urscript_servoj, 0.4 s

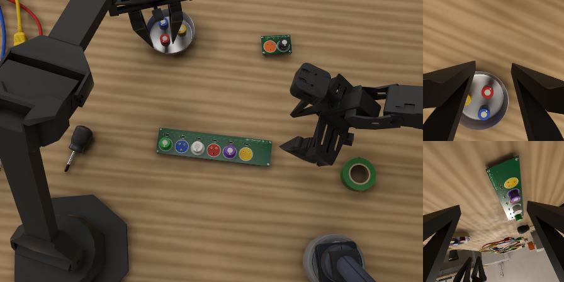R joints 70 22 93 11 31 1, 233 60 96, 10 58 -81, -88 43 19, 66. L joints 23 28 77 12 96 29, 425 273 99, -40 -6 -91, -14 99 0, 35. Camera 41 215 849, 24 -2 -97, -9 -100 0
servoj([1.2185, 0.3789, 1.6152, 0.1984, 0.5394, 0.0217]) # right
rq_move(0) # right
servoj([0.3930, 0.4939, 1.3421, 0.2097, 1.6698, 0.5120]) # left
rq_move(118) # left

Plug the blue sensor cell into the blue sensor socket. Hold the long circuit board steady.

servoj([1.2665, 0.4050, 1.6973, 0.2352, 0.3153, -0.2122]) # right
servoj([0.2662, 0.6425, 1.1186, 0.3969, 1.7160, 0.8818]) # left
rq_move(129) # left
